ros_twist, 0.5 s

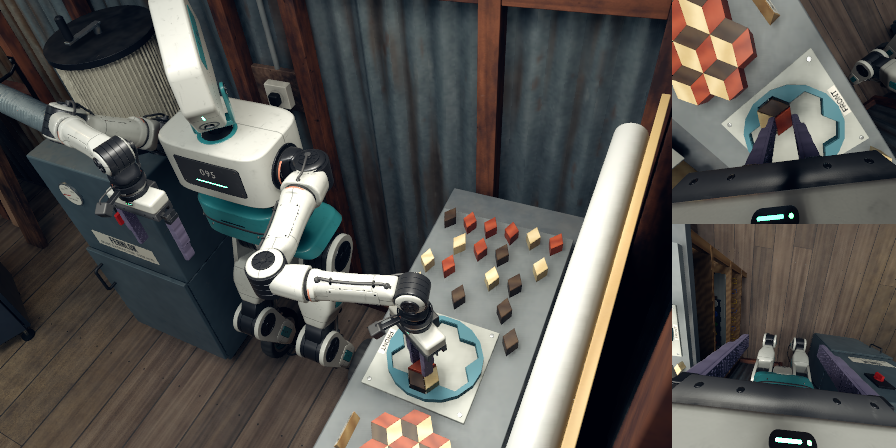R 370 42 1174, 0 0 -100, 0 -100 0, 128. L 300 610 930, 0 0 -100, -50 -86 0, 30. Base. Camera 877 923 2073, -55 -43 -71, -47 87 -16

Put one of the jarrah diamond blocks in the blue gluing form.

right_twist: {linear: {x: 0.000, y: 0.000, z: 0.000}, angular: {x: 0.00, y: 0.00, z: 0.00}}
right_gripper: {position: 0.128}
left_twist: {linear: {x: 0.000, y: 0.001, z: -0.005}, angular: {x: -0.02, y: -0.01, z: 0.00}}
left_gripper: {position: 0.045}
cmd_vel: {linear: {x: 0.000, y: 0.000}, angular: {z: 0.000}}
